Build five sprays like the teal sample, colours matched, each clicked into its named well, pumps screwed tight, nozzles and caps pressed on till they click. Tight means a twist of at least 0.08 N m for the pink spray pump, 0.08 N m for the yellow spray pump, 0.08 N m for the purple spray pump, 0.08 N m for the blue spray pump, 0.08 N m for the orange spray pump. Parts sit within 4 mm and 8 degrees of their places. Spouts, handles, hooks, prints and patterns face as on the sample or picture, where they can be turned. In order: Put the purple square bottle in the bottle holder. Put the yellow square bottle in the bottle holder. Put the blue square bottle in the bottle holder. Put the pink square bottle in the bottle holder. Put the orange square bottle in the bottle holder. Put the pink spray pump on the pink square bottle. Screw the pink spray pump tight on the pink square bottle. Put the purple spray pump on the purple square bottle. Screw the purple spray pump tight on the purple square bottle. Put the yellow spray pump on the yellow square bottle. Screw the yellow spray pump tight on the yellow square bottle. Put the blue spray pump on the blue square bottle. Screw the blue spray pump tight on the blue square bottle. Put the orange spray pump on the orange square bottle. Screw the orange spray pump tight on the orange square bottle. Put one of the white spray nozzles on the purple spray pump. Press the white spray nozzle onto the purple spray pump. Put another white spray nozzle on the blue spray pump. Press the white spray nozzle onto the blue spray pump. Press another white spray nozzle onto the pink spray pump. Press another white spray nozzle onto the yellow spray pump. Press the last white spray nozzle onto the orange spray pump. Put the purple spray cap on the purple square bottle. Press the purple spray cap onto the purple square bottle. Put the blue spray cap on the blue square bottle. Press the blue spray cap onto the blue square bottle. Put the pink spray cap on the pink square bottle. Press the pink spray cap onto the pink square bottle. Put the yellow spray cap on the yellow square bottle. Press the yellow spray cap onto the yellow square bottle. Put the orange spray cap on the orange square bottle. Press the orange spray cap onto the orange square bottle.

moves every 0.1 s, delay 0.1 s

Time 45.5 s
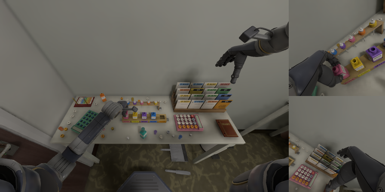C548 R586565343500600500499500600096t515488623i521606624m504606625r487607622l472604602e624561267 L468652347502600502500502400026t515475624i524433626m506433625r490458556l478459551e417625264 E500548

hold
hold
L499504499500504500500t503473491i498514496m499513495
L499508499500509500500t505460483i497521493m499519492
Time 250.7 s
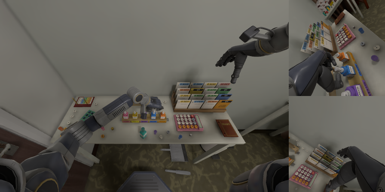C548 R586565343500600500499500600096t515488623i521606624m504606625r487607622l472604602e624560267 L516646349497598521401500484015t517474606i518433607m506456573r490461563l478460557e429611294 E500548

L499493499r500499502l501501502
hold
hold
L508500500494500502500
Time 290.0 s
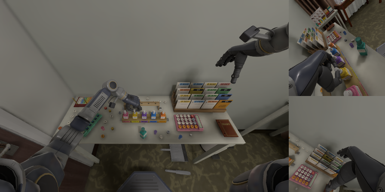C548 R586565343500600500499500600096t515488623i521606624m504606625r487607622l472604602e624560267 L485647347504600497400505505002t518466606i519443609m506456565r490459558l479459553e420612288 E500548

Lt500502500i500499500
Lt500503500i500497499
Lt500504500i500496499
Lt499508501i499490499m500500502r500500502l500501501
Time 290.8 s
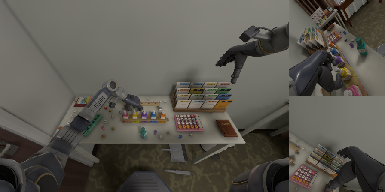C548 R586565343500600500499500600096t515488623i521606624m504606625r487607622l472604602e624560267 L485647347504600497400505505015t517475607i517432608m506456570r490461561l478460556e420612288 E500548

L499495498r500500502
L499487498i500501500r500500502l500500501e496493505
L499486499m500500501r500500502l501500501
L499492499
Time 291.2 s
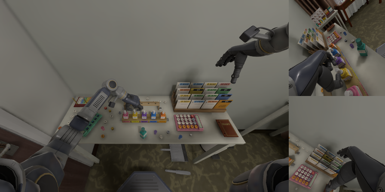C548 R586565343500600500499500600096t515488623i521606624m504606625r487607622l472604602e624560267 L485645347505600497400505505014t517474607i517432608m506457574r490461563l478460558e419611289 E500548

Lr500499501
Lr500499501l500501501
hold
L500500500501500502500
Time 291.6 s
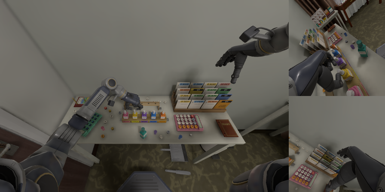C548 R586565343500600500499500600096t515488623i521606624m504606625r487607622l472604602e624561267 L485643347504600497400505505014t517473607i517433608m506457574r490460565l479461559e419610289 E500548

L501501500502500504500
L500502500502489504500
L499501499501470503500
L498500498501456501500
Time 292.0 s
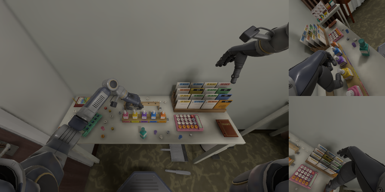C548 R586565343500600500499500600096t515488623i521606624m504606625r487607622l472604602e624560267 L485643348500600499400500499014t517473607i517433608m506457574r490460566l478461559e419611289 E500548

L497499499501452500500
L498499499500452499500
L499500499500452500500
L498500499500452500500
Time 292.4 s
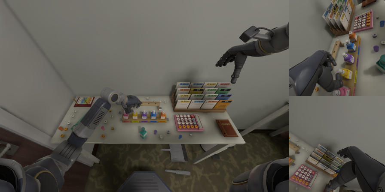C548 R586565343500600500499500600096t515488623i521606624m504606625r487607622l472604602e625561267 L484643348500600499430500429014t517473607i517433608m506457574r490460566l478461559e420621276 E500548

L498500498500452500500e519510495
L498499498500451501500
L498499498500451501500
L499500498500462501500
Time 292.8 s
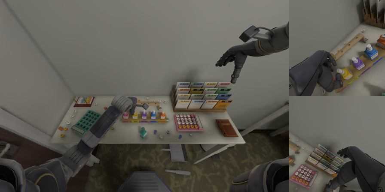C548 R586565343500600500499500600096t515488623i521606624m504606625r487607622l472604602e624560267 L484643347500600499496499400014t517473607i517433608m506457574r490460566l478461559e429626273 E500548

L499500499500482501500
hold
hold
hold
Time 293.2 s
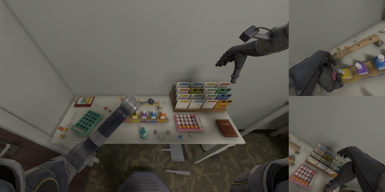C548 R586565343500600500499500600096t515488623i521606624m504606625r487607622l472604602e624560267 L483643347500600500521500402014t517473607i517433608m506457574r490460566l478461559e434626276 E500548

L499508499t501495500i501505500
L498514499
L498510499i501505500
Li500505500
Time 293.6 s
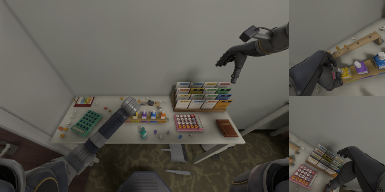C548 R586565343500600500499500600096t515488623i521606624m504606625r487607622l472604602e624560267 L483647347500600499521499402008t518470607i518437608m506457574r490460566l478461559e434626274 E500548

Li500505500
Lt500498500i501505500
Lt500497500i501506500
Lt500496500i501503500
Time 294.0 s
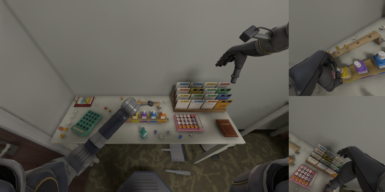C548 R586565343500600500499500600096t515488623i521606624m504606625r487607622l472604602e624560267 L483647347500600499520499402004t518468607i518441608m506457574r490460566l478461559e434627274 E500548

L499497499t500499498i500502498m500500499
L499494499501503500500t500498497i500503497m500500497r500500497l501500498
L500495499500520500500e488500495
L500499499500538500500t501496498i501504498m500500497r500500497l501500497e480500489
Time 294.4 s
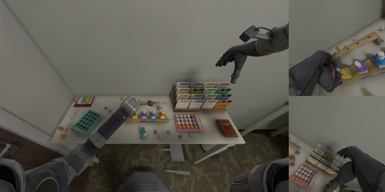C548 R586565343500600500499500600096t515488623i521606624m504606625r487607622l472604602e624560267 L483646347500600500515500401002t518467606i518443608m506456572r490460564l479461558e433627274 E500548

L499500500500545499500m500500497r500500497l501500497
L500499500500543499500
L500498500501527499500t500497499m500500497r500500497l500500498
L500499499501510499500
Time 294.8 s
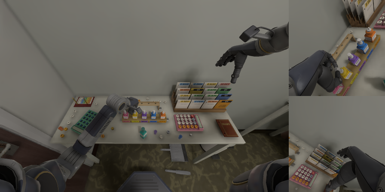C548 R586565343500600500499500600096t515488623i521606624m504606625r487607622l472604602e625560267 L484646348499600500459499409002t518466606i519443608m507456569r490460561l479461555e425626271 E500548

Lm500500497r500499498l500499498
hold
hold
L499501499504499503500
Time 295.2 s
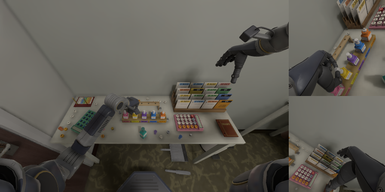C548 R586565343500600500499500600096t515488623i521606624m504606625r487607622l472604602e624560267 L484645348500600500451500413002t518466606i519443608m507456566r490460559l479460553e424625270 E500548

L499502499508499505500m500499499r499498499l500499499
L500502498507500504500
L500502498
hold
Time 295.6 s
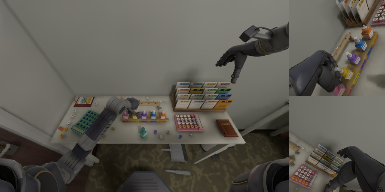C548 R586565343500600500499500600096t515488623i521606624m504606625r487607622l472604602e624560267 L484646348495600508452505413002t518466606i519443608m507456565r490458558l478459553e425627267 E500548

hold
hold
L499499499
L499498499
L499497499
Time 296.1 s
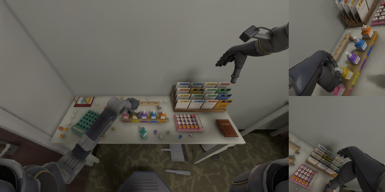C548 R586565343500600500499500600096t515488623i521606624m504606625r487607622l472604602e624560267 L484647348495599509452505413002t518466606i519443608m507455565r490458558l478459552e425627267 E500548

L499497500
L499500500500500499500
L499502499
hold
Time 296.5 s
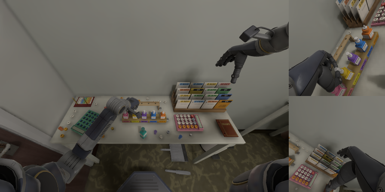C548 R586565343500600500499500600096t515488623i521606624m504606625r487607622l472604602e624560267 L484646348495600509452505413002t518466606i519443608m507455565r490458558l478459552e425627268 E500548

L499500499
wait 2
Lt500498499i500502499
L499500499t501500500i500501500
Lt500502500i500498500
Lt500503500i500497500
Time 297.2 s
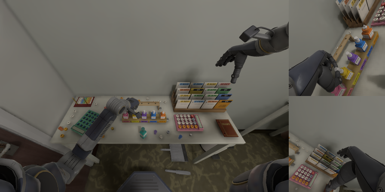C548 R586565343500600500499500600096t515488623i521606624m504606625r487607622l472604602e624560267 L484647348495600509452505413003t518466606i519443608m507455565r490458558l478459552e425627267 E500548

Lt500505501i500496499
Lt499508501i499491499m500501502r500500502l500500502
Lt499504500i499493500m500501505l500500503
Lt499502499m500501507r501503504l500500503
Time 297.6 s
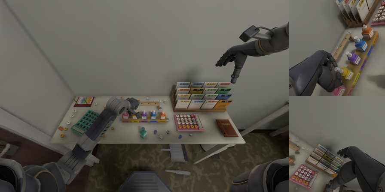C548 R586565343500600500499500600096t515488623i521606624m504606625r487607622l472604602e624560267 L484647348495600509452505413010t518472607i519438607m507456565r490458558l478459553e425627267 E500548

Lm500500506r500502504l501502504
Li499499500m500500504
L499495499r500500502l501501503
L499488499m500500501r500500502l500500502
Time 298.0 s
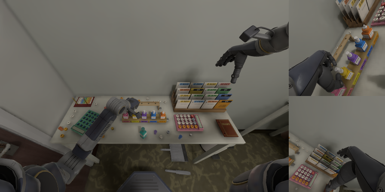C548 R586565343500600500499500600096t515488623i521606624m504606625r487607622l472604602e624560267 L484647348495600509452505413014t517474606i518433608m507457573r490460563l479460557e425627267 E500548

L500487499r500500502e495494510
L499492499m500500501
hold
hold
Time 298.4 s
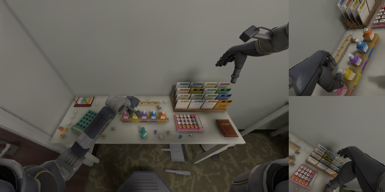C548 R586565343500600500499500600096t515488623i521606624m504606625r487607622l472604602e624560267 L484643348495600509451505413015t517474606i517432608m507457574r490460565l478461559e424626270 E500548

hold
L504502506496500504500
L508503512493500507500
L506502509495500505500
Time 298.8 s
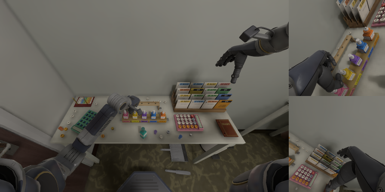C548 R586565343500600500499500600096t515488623i521606624m504606625r487607622l472604602e624560267 L484643349493600506452502413015t517474606i517432608m507457574r490460565l478461559e424624273 E500548

L502503502
L499505498498499501500
L498508497496499502500
L497510498495499503500
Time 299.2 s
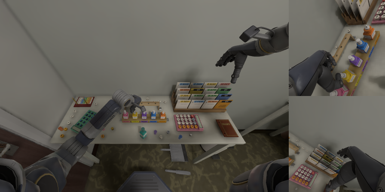C548 R586565343500600500499500600096t515488623i521606624m504606625r487607622l472604602e624560267 L486645351488599500452494412014t517474606i517432608m507457574r490460565l478461559e425621279 E500548

L498512499495500503500
L498513499495500502500t500502503
L497515498495500502500
L497515499497500502500
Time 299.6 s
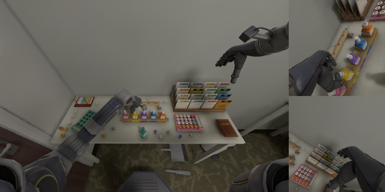C548 R586565344500600500499500600096t515488623i521606624m504606625r487607622l472604602e624560268 L485648351484598492453485413013t517472603i517432608m507457574r490460565l478461559e426619283 E500548

L497515499498499501500
Lt501504506
L498513500501500499500
L498508500506501497500t502505507
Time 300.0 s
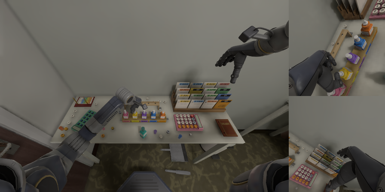C548 R586565344500600500499500600096t515488623i521606624m504606625r487607622l472604602e624561269 L485648352483598490454483413012t516472602i517432608m507457574r490460565l478461559e426619285 E500548

L499501500510501495500t502505508
L500493500511501494500
L500486500511501494500t501505507
L500488499508501496500
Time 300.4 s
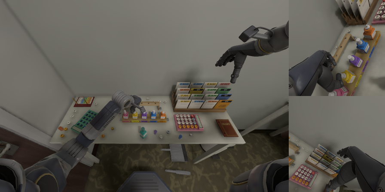C548 R586565344500600500499500600096t515488623i521606624m504606625r487607622l472604602e624560267 L486645352490599503452498412016t518475609i517432608m507457574r490460565l478461559e425622278 E500548

Lt499499499
Lt499496496
Lt499496495
hold
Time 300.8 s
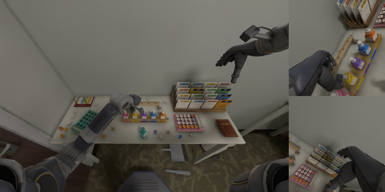C548 R586565343500600500499500600096t515488623i521606624m504606625r487607622l472604602e624560267 L486643352492599508451504413016t517475609i517432608m507457574r490460565l478461559e425624275 E500548

hold
hold
L499500499
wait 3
Rm500499500
Ri498500500m500485500r500492501l500499501
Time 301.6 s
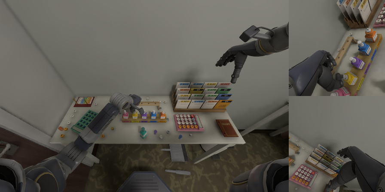C548 R586565343500600500499500600096t515488623i521606624m504606625r487607622l472604602e624560267 L486643352493599508451504413014t517474606i517432608m507457574r490460565l478461559e425624275 E500548

Ri496500500m500453485r500462496l502480507
Ri495500500m501444465r502437471l505448499
Rm502456453r502445450l507437472
Ri498500500m502481463r502471451l505457452
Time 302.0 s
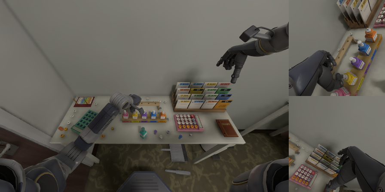C548 R586565343500600500499500600077t515488623i517605624m505554602r488555608l475568608e624560267 L486643352493599508451504413014t517474606i517432608m507457574r490460565l478461559e425624275 E500548

Rr501494471
Rl500500480
Rr501501497
R496500493500497499500t500508501i499492501m500500499r500501498l501500498 L499497499
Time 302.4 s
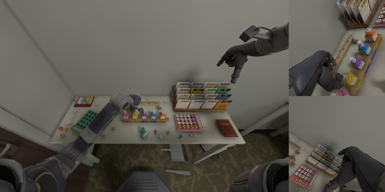C548 R586565343500600500499500600072t515488623i516605624m506544575r490539567l478539561e624560267 L486643352493599508451504413014t517474606i517432608m507457574r490460565l478461559e425624275 E500548

R492500483500492498500t500512501i499489501 L499492499e496495507
R489505475500487497500t500513501i500488501 L490488499
R487514471501484497500t500511498i500487492 L473485499499500499500
R487522473501482496500t500511492i500487487 L460487499498500498500
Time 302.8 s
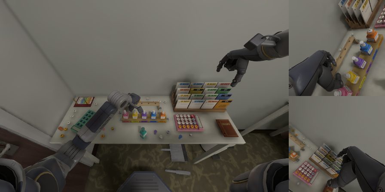C548 R583566337503600500488500599055t515499624i515594625m506544574r490540566l479539560e625563264 L484640352492599509451504413014t517474606i517432608m507457574r490460565l478461559e423622276 E500548

R489528478501482496500t501514483i501487483 L454491499498500498500
R491532483501482496500i501490489e499530482 L453495500497500498500
R493535486501482496500t501510489i502490495 L453497500497500498500
R494536488501482497500t500510496i501490499 L453498500
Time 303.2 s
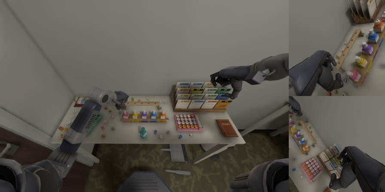C548 R579580327509600504459500591029t517515609i516576608m506544574r490540566l479539560e626576257 L464636352496600505451502413014t517474606i517432608m507457574r490460565l478461559e418623270 E500548

R495536489502482497500t501510499i501495500 L453499499498500499500e485497489
R496536491503482496500t500503500i500496500 L453499500498500498500e484495491
R496537492503482496500 L453499500498500498500
R497537493503482497500t500499500 L458499499498500499500
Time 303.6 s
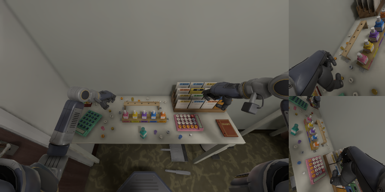C548 R577597324512599511435500576017t517524607i517568608m506544574r490540566l479539560e622591249 L443636352499600502451501413014t517474606i517432608m507457574r490460565l478461559e412622265 E500548

R498537494503482497500t500502500e485526482 L467499499499500499500
R498537494503481497500t500501499i501497499e485523482 L479499500499500499500
R498537494503481498500t500508497i501491496m500500498r500500498l500500498e484522484
R499537495503482498500t500501500i500501500m500500501r500499500l500500499e483521485 L498500499
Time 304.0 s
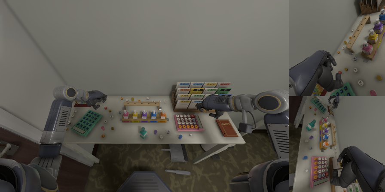C548 R576614322512598518417500555015t517525606i518566607m506544574r490540566l479539560e615604241 L431636352500600500451500413014t517474606i517432608m507457574r490460565l478461559e408620263 E500548

R500537495504482498500m500500501r500500501e484518486
R500537496504482498500t500498501i499505502m500500501r500500501l500500501
R500537496504482498500
R500537496504481499500
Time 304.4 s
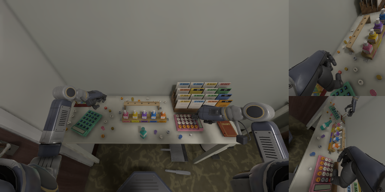C548 R576630321508596527405500531014t517526606i517567608m506543574r490540566l479539559e608612234 L431635352500600500451500413014t517474606i517432608m507457574r490460565l478461559e408620263 E500548

R500538497504481499500
R500538497505482499500
R500537497505482500500e495504499
R501537498504482500500
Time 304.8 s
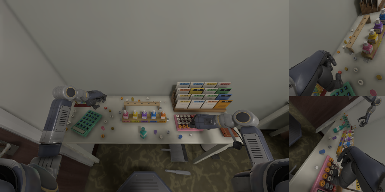C548 R576647320501594535400500503014t517527606i517567608m506543574r490540566l478539560e602617232 L431635352500600500451500413014t517474606i517432608m507457574r490460565l478461559e408620263 E500548

R501537498504482500500
R501533498504484500500
R501526499503488500500
R500517499502493500500
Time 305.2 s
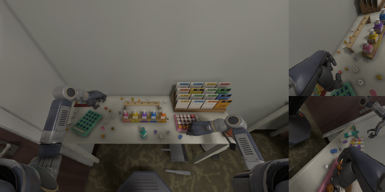C548 R576663319491592539402500478014t517527606i517567608m506543574r490540566l478539560e601618233 L431636352500600500451500413014t517474606i517432608m507457574r490460565l478461559e408620263 E500548

hold
hold
R500499499500500500500
hold
hold
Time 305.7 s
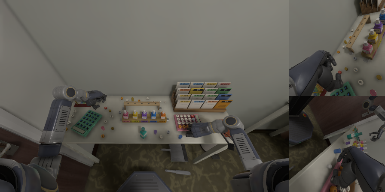C548 R576666319489591539403500474014t517527606i517567608m506543574r490540566l478539560e601618235 L431635352500600500451500413014t517474606i517432608m507457574r490460565l478461559e408620263 E500548

hold
hold
L501499499
R500499499
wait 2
R500510500t501505500i501495500
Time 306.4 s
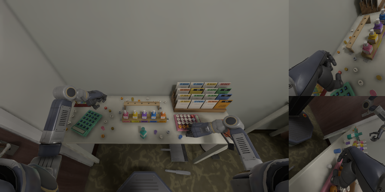C548 R576666319489591539403500474014t517527606i517567608m506543574r490540566l478539560e601618235 L431635352500600500451500413014t517474606i517432608m507457574r490460565l478461559e408620263 E500548

R501520501
R500519501i501495500
R500513500t500502500i500495500
R500507499i500495500
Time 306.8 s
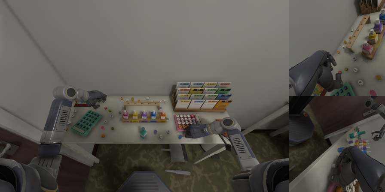C548 R576672320489591539403500474007t518531606i518563608m506543574r490540566l478539560e599620235 L431635352500600500451500413014t517474606i517432608m507457574r490460565l478461559e408620263 E500548

Rt500501500i501495500
Rt500503500i501495500
Rt500504500i501495500
Rt500501499i500499499
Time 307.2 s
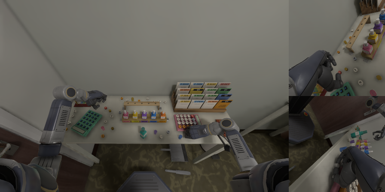C548 R576674320489591539403500474004t518532606i519558608m506543574r490540566l478539560e599620236 L431635352500600500451500413014t517474606i517432608m507457574r490460565l478461559e408620263 E500548

R500499499t500502498i500497498m500500497r500500497l501500498
R500494499e505496500
R500486500500501500500t501504498i501496498m500500497r500500497l501500497
R498474501500507500500m500500497r500500497l501500497
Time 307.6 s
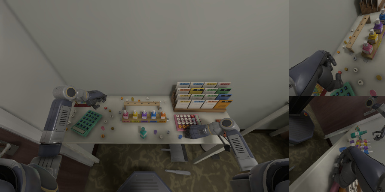C548 R576673320489591539403500474002t517533606i518557608m506543572r490540564l479539558e600619235 L431635352500600500451500413014t517474606i517432608m507457574r490460565l478461559e408620263 E500548

R494464502500514500500m500500497r500500497
R488463506500516500500t500503499m500500497r500500497l500500498
R483466510501517500500
R477470514501517500500m500500497r500501498l500501498
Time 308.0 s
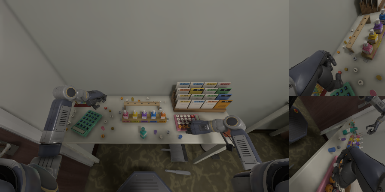C548 R574659322496591540400500491001t518534606i519557608m506544568r490540561l479539555e599620232 L431635352500600500451500413014t517474606i517432608m507457574r490460565l478461559e408620263 E500548

R473475517500517500500
R470480519500517500500e497504514
R469485520500517500500
R468489521500517500500m500501500r500501499l500501499
